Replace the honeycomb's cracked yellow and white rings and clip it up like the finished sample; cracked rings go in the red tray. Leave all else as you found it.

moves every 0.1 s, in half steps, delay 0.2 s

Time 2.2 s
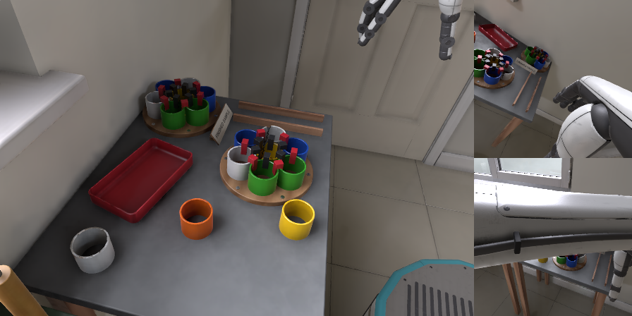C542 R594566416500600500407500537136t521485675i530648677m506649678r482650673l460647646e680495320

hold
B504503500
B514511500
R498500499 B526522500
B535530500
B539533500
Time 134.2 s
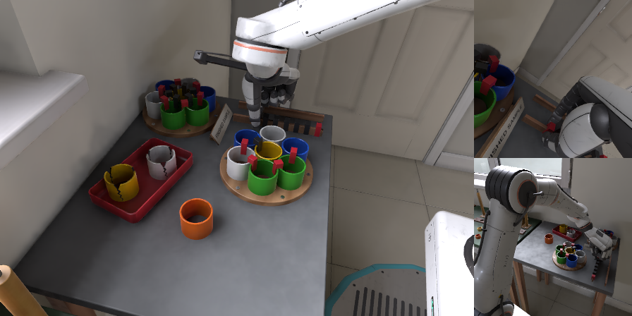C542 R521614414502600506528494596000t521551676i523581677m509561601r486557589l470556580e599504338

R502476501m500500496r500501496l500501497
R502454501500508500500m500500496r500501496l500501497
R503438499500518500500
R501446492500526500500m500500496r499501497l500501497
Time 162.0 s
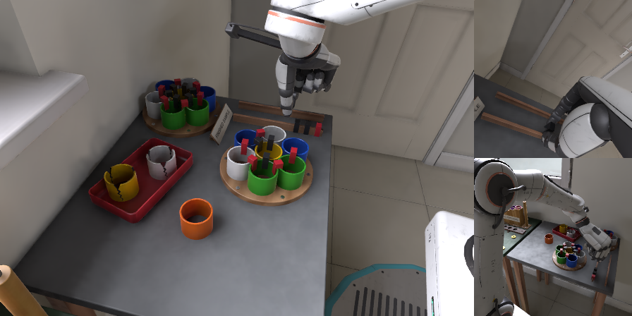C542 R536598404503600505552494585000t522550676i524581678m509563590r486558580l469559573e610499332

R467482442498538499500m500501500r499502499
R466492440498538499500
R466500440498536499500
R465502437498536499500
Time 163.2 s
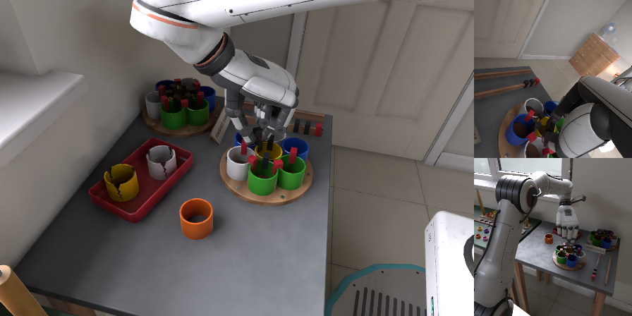C542 R517596370506600502597494523001t522550676i524581678m509564589r485561579l469559572e581513334

hold
hold
hold
R502502501
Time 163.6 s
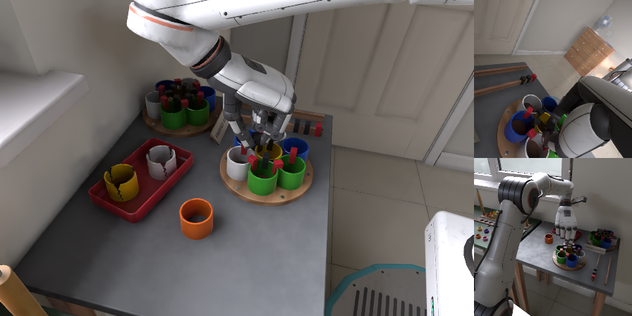C542 R517596370506600501597494523001t522550676i524581678m509564589r485561579l469559572e581513334

R503508499
R503510497
R503510497500502500500t504521493
R503510499
R502510501
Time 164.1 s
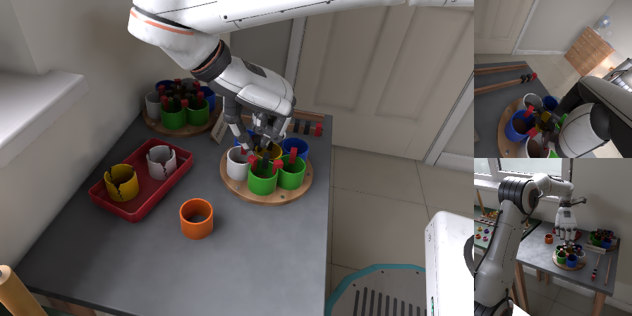C542 R517598369506600501597494523001t522550676i524581678m509564589r485561579l469559572e581514334

R502510501
R504510501
R504508501
R502508501
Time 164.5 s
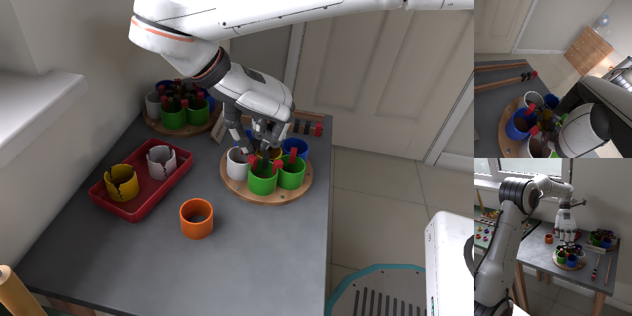C542 R517601370506600501597494522001t522550676i524581678m509564589r485561579l469559572e580514334

R503512499
R503514499
R502514501
R502514501
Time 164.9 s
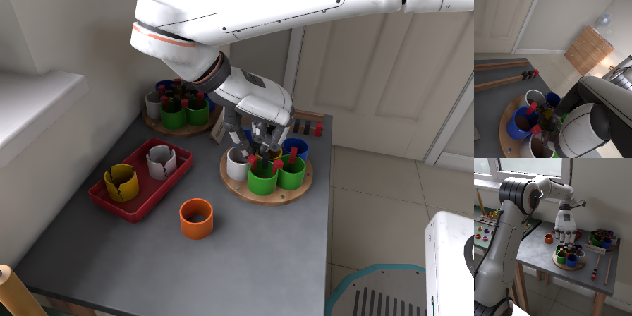C542 R517603370506600501597494522001t523550676i524581678m509564589r485561579l469559572e580514334

R502514501
R503514499
R503514499
R503516499
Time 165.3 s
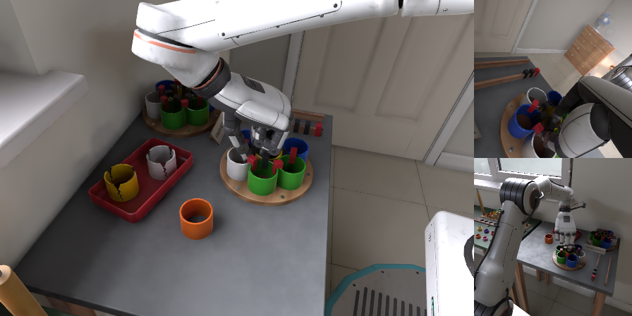C542 R517605370506600502597494522001t522550676i524581678m509564589r485561579l469559572e579515334

R502498501500500500500
Rt501520493
hold
hold
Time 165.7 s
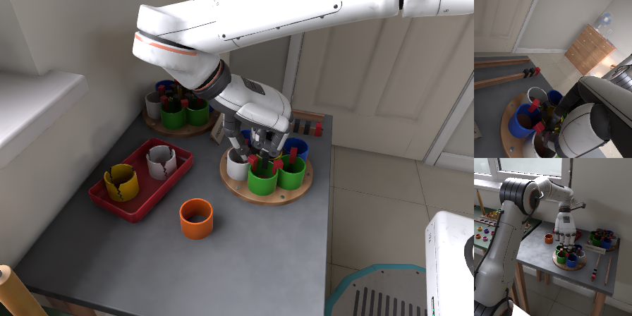C542 R517605370506600502597494522001t522550676i524581678m509564589r485561579l469559572e579515334

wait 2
R503500499t502517495i502483494
Rt501506498i501493498
Rt500499500i500501500
Rt500499500i500501500
Rt500498500i500502500
Rt500498500i500502500
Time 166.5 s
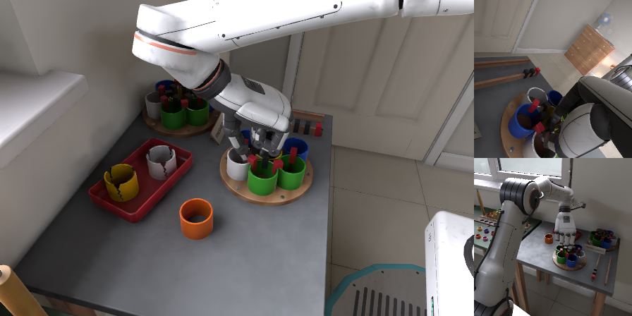C542 R517605370506600502597494522003t522549676i524583678m509564589r485561579l469559572e579515334

hold
hold
Rt500498500i499503500m500497504r500498505l501498503
R502490501t500496501i498505500m500499505l501497505
R502480501t500497501m500498511r501498510l500497508
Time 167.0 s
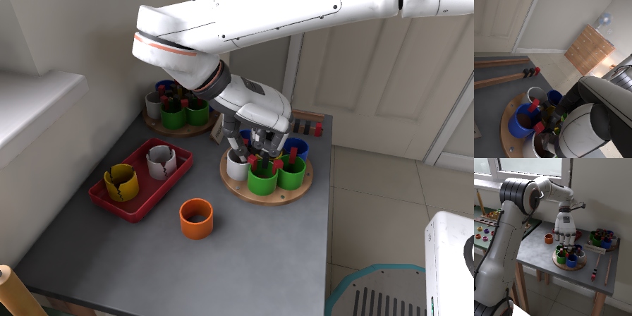C542 R517605369506600502597494522006t522547676i524584678m509564589r485561579l469559572e579515334

R502458501500492500500t500493501i499508500m500501507r501499507l500499505
R504440501500482500500t500491500i499509500m500500504r500500505
R513450513500472500500m499500503r500500503l501500502
R523476531500466500500t500496500m499500503r499500503l501500502
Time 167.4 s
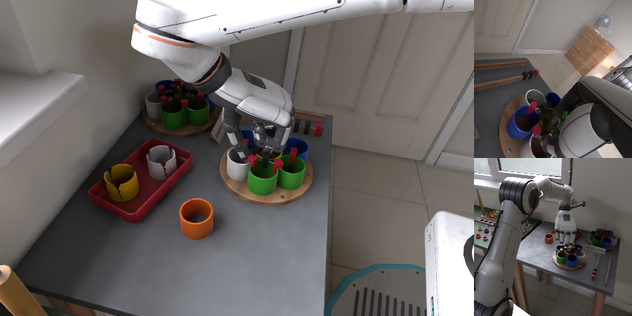C542 R517599370506600502596494526014t521541677i522592678m509562599r486558589l469556580e582512333

R535494546500464500500l501500502
R544498555500464500500m500500503r500499502l501500502
R547498561501464498500m500500503l501500502
R547498561503464499500m500500503
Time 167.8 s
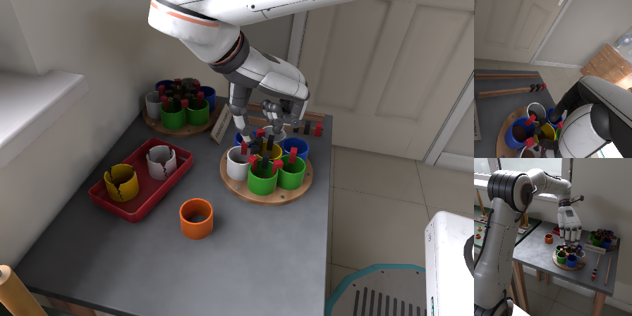C542 R523594377505600503587495550023t521535677i521598678m509562602r486558592l469556582e593506332

R547498561502464501500
R547498561502464501500
R547504561502464501500
R544514555502464501500
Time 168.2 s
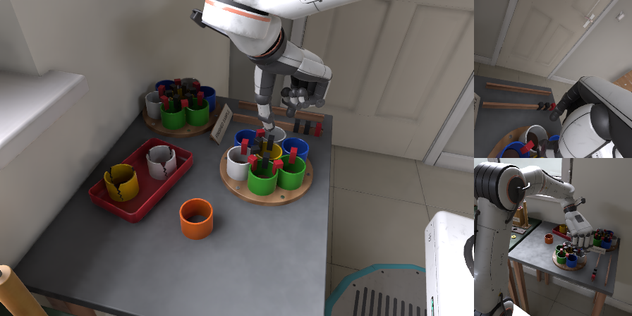C542 R533594392504600504567495574023t521535677i521598678m509562605r486557594l470556584e606500331

R543528553503464499500
R538538549503464499500
R529542538502464501500
R523538527501464503500
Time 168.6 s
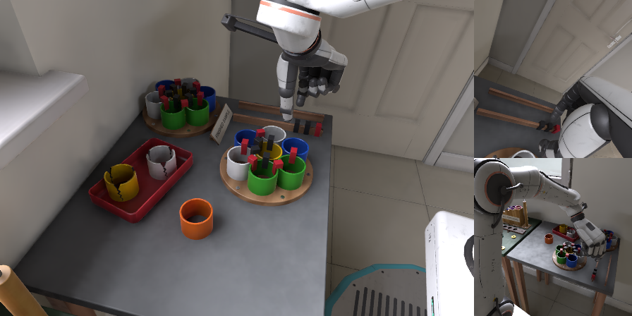C542 R541599402503600504547495588023t521535677i521598678m509562605r486557594l470556584e616497330

R514524513502476501500
hold
hold
hold
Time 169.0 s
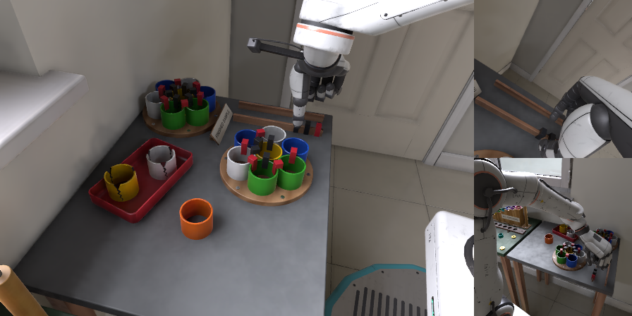C542 R545605407502600505528494596023t521535677i521598678m509562605r486557594l470556584e621496328

R502516501t500503500i500498500
R501532503t500508500i500492500
R501536503t500512500i501488500
R502528501t500503500i500495500
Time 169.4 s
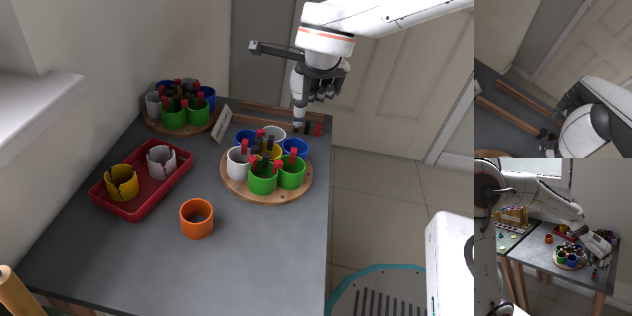C542 R545609408502600505528494596019t521538677i522597678m509562605r486557594l470556584e619497329

R503520499t500507498i500493498m500500499r500500499l500500499
R502510501t500501500i500497500m500500501r500500501l500499501
R500504500t500504499i500495499m500500499r499500500l500499500
Rt501510497i502489497m500500497r500501497l500500498
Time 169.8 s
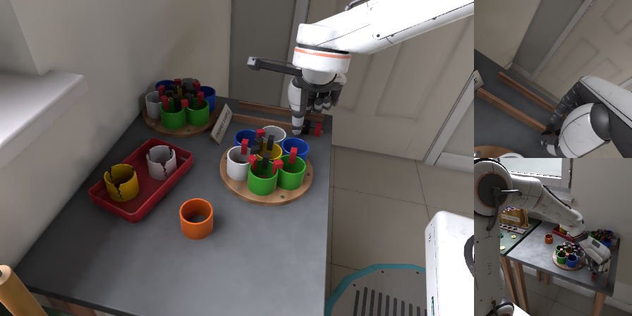C542 R545613408502600506528494596007t521546676i522587677m509562605r486557593l470556584e617497330

Rt500500501i500499500m500500501r500501500l501500500
Rt500502500i500498500m500500501
Rt501510497i501490497m500500498r500500498l501501498
Rt502521493i503480493m500500495r500500496l501500496
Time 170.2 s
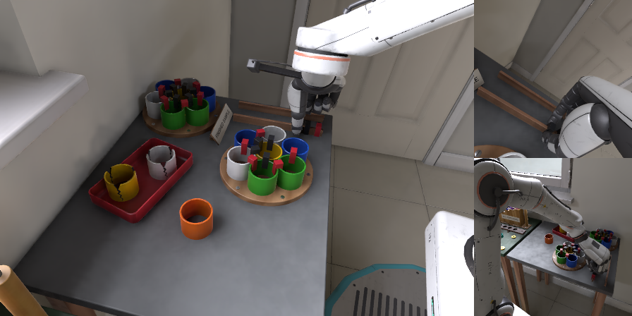C542 R545614408502600506528494596003t522548676i523584677m509562605r486558593l470555584e617497330

Rt502521493i504480493l501500496
Ri503481493m500500495r500500496l501501496
Rm500500496r500500496l501501496
R502496501m500500496r500501496
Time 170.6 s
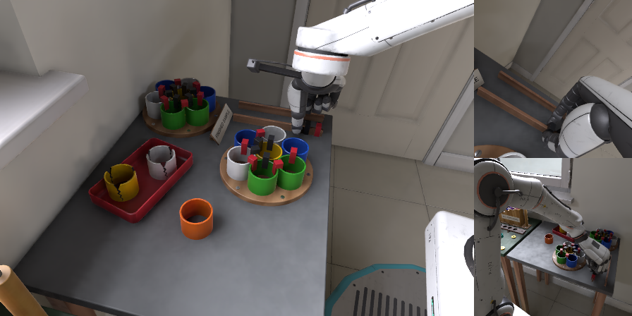C542 R545614408502600506528494596000t522551676i523581677m509562600r486557589l470556580e617497330

R502488501m500500496r500501496l500501497
R503474499499502502500m500500496r499501496l500501497
R501452498499510502500m500500496r499501496l500501497
R501436498500518500500m500500496r499501497l500501498
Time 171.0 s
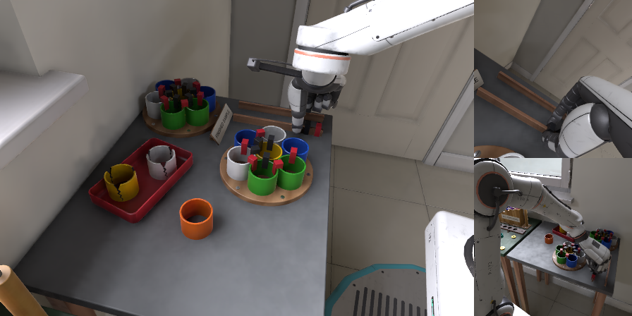C542 R545612408502600506528494596000t522551676i523581677m509562595r486558584l470557576e618497330

R495446490501526498500
R490464480501534498500m500501497r500502498l499501499
R484472467501538498500
R481472457500538500500
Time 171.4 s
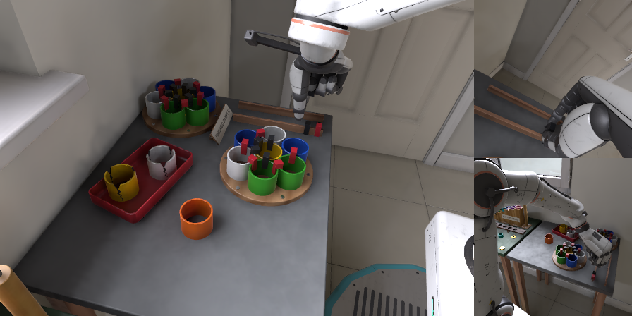C542 R544601406502600506543494590000t522551676i523581677m509563591r486559581l469559573e617497329

R480474453498536499500
R481478451498536499500
R478486448498536499500
R478492446498538499500
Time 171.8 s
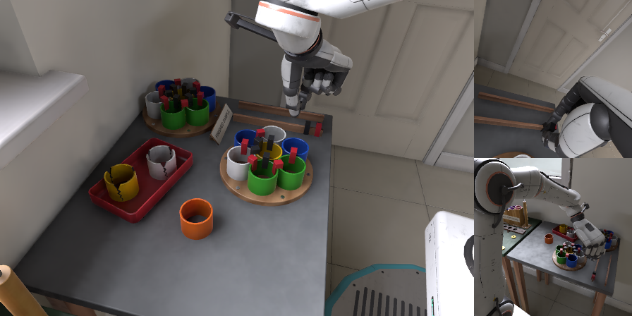C542 R540594396503600505569494573000t522551676i523581677m509564590r486560580l468559573e610499331

R478498448498538499500
R478500448498536499500
R478502446498536499500
R480504449498536499500
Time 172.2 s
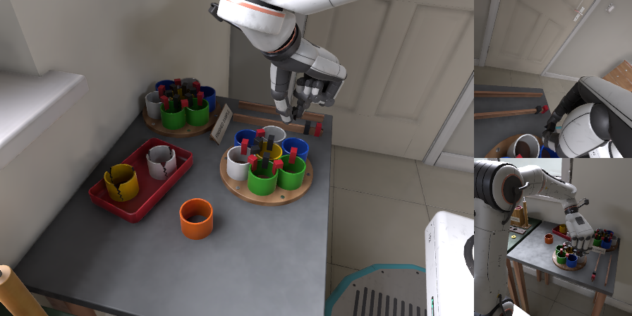C542 R535593384505600504586494551000t522551676i523581677m509564590r486560580l468559573e601502332

R485512459498536499500
R489518471498534499500
R494514485498522499500
hold
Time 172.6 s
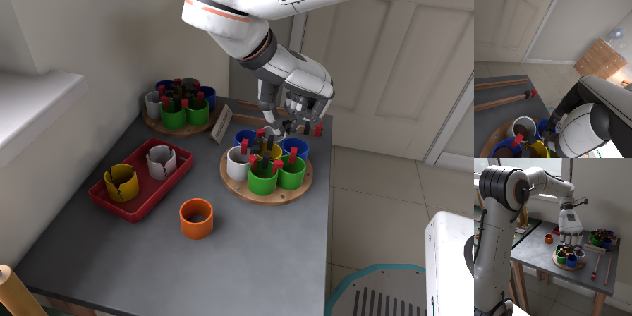C542 R531595375506600503595493529000t522551676i523581677m509564589r486560580l468559573e593506333

R503500499497502501500
hold
hold
hold
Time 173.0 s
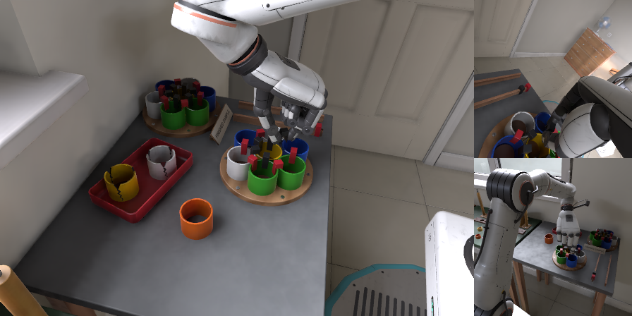C542 R531596374506600502597494523000t522551676i523581677m509564589r486560580l468559573e591507334

R504504501
R504508501
R503510499
R503510499
R503510499
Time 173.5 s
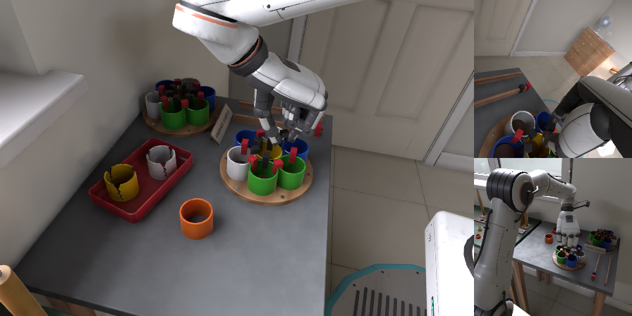C542 R531598374506600502597494523000t522551676i523581677m509564589r486560580l468559573e591507334

R502510501
R502510501
R502508501
R503508499
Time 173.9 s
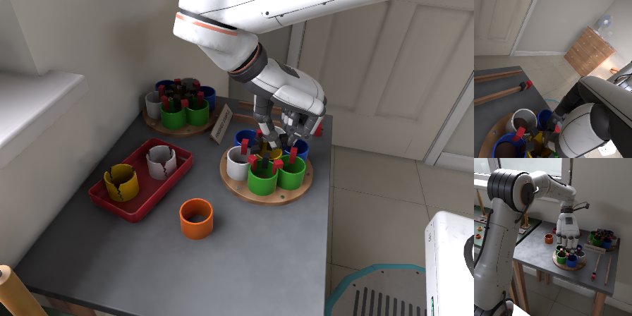C542 R531600374506600502597494523000t522551676i523581677m509564589r486560580l468559573e591507334

R503512499
R502514501
R502514501
R502514501
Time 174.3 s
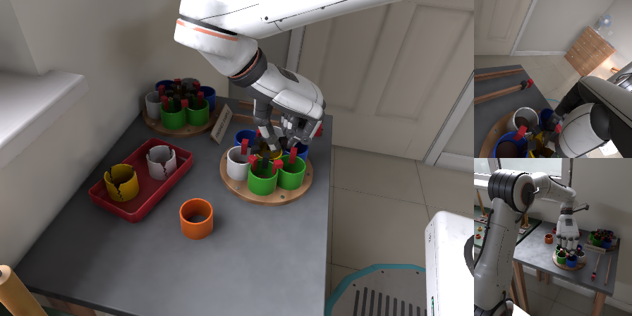C542 R531602374506600502597494523000t522551676i523581677m509564589r486560580l468559573e590507334

R503516499
R503516499
R503514499
R502514501
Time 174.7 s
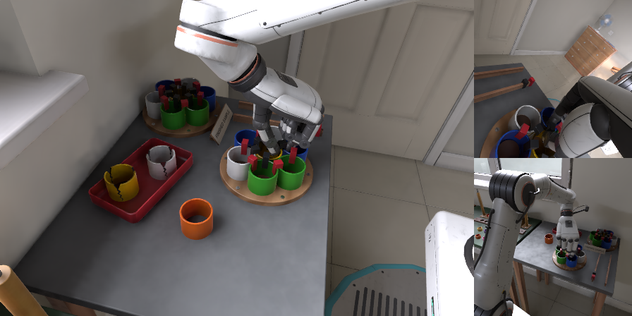C542 R531605374506600502597494523000t522551675i523581677m509564589r486560580l468559573e589508334

R502514501
R502498501
hold
hold
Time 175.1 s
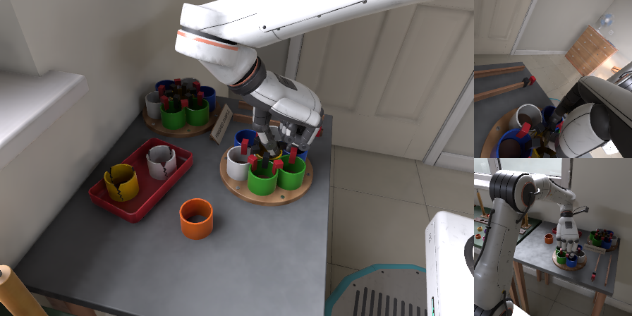C542 R531605374506600502597494523000t521551675i523581677m509564589r486560580l468559573e589508334

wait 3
Rt502516495i503485495
R503500499t501506498i501494498
Rt500499500i500501500
Rt500499500
Rt500498500i500502500
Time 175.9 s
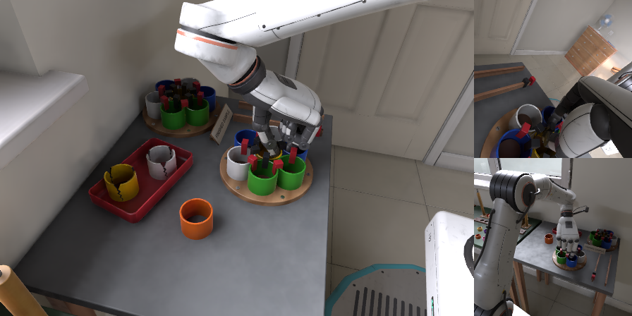C542 R531605374506600502597494523002t521549676i523583677m509564589r486560580l468559573e589508334

Rt500498500i500502500
Ri499502500
hold
Rt500497500i499503500m500500503r500498506l500500503
R502490501t500496501i499504501m500498510r500498505l501497507
R502480501500498500500t500496501i499504501m500499507r500496507l501498505
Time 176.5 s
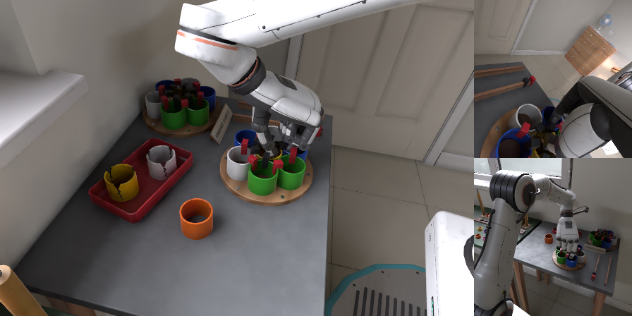C542 R531605374506600502597494523005t521547676i522585677m509564589r486560580l468559573e589508334

R502458501500492500500t500491501i499508501m500497507r500499507l501498507
R504440501500482500500t500491500i500508500m499498505r500499506l501499506
R511450512500474500500t500493500m499498505r500501505l501498504
R519478525500468500500m499500503r500500503l501500502
